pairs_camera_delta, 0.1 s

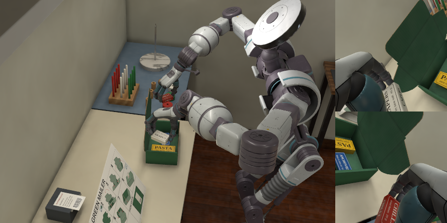R -7 -83 2275, -14 72 68, -82 30 -48, 65, tips 21 15 153, 30 100 154, 6 100 154. L -27 99 1841, -16 85 51, 87 37 -34, 71, tips 21 -12 153, 30 -102 155, 6 -103 155. Base. Camera 2243, 3 -80 -60

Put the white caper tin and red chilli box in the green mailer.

R: position x=+0 y=+0 z=+0 grip=-15 thumb thumb_x=+1 thumb_y=+11 thumb_z=-1 index index_x=+0 index_y=-7 index_z=+0 middle middle_x=+0 middle_y=-3 middle_z=-1 | L: position x=+9 y=+6 z=+30 rotation rx=-0.8 ry=+6.8 rz=+5.1 grip=-15 thumb thumb_x=+1 thumb_y=-12 thumb_z=+0 index index_x=+1 index_y=+8 index_z=-1 middle middle_x=+0 middle_y=+4 middle_z=+0 | base forward=+0 left=+0 turn_left=+0.0
